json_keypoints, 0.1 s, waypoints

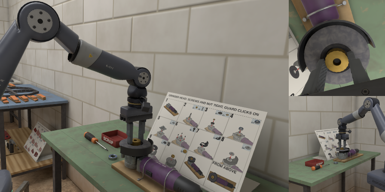R 572 100 122, 1 -1 -100, -94 -34 0, 38. Camera 348 -617 411, 32 93 -17, 95 -32 6
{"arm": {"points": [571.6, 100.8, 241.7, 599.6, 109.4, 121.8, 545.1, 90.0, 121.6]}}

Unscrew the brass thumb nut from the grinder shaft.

{"arm": {"points": [570.7, 100.7, 241.8, 587.8, 118.2, 121.8, 555.8, 81.8, 121.7]}}
